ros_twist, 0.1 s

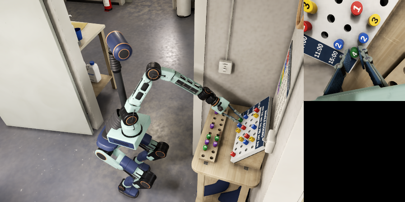R 709 214 841, 82 1 -57, -40 -70 -58, 24. Base. Camera 748 -1003 2115, -34 65 -68, 92 38 -10

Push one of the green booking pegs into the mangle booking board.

twist: {linear: {x: 0.000, y: 0.000, z: 0.000}, angular: {x: 0.02, y: 0.01, z: -0.02}}
gripper: {position: 0.000}
cmd_vel: {linear: {x: 0.000, y: 0.000}, angular: {z: 0.00}}
